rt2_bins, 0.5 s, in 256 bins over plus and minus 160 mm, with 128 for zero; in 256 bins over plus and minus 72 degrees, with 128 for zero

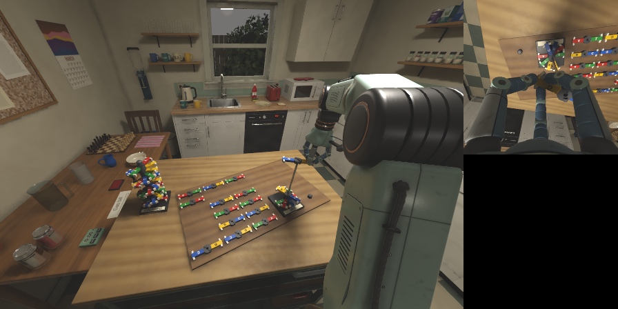R 371 -338 1192, 0 -1 -100, 59 81 -1, 13, tips 0 -14 144, 14 8 144, -12 7 144. Base. Head -25 35. Camera 50 173 1573, 75 -35 -57, -42 -91 0

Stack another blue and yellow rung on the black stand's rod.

0 128 128 120 128 128 128 255 128 128 128 128 128 128 128 128 128 128 128 128 128 128
